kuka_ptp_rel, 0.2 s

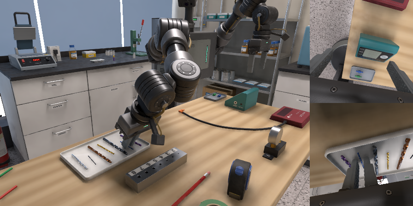R joints -67 146 -18 51 -63 73 81, 405 -694 869, -51 -2 -86, 3 -100 0, 11. L joints 139 -13 -120 80 -55 53 -172, 481 -64 1018, 0 0 -100, 0 -100 0, 110. Torso joints 579. Camera 850 -1012 1192, -68 65 -35, 69 73 1

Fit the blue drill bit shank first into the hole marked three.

R: PTP_REL {A1 -0.01, A2 0.01, A3 0.02, A4 0.02, A5 -0.03, A6 -0.07, A7 0.03}
R: GRIP(10.0)
